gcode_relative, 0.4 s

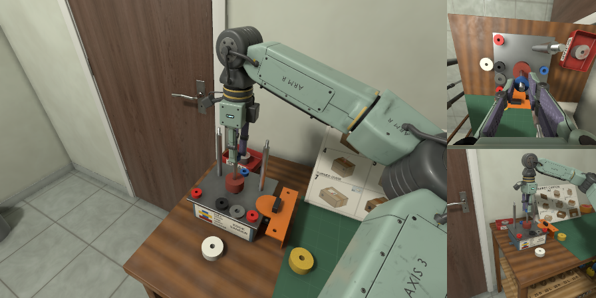R 659 167 220, 0 0 -100, 100 -4 0, 26. Base. Head 22 35. Camera 238 32 543, 76 30 -58, 37 -93 0

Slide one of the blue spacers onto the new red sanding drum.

G91 G1 X0.0 Y-0.2 Z-42.6 A0.0 B0.0 C0.0 S23.3
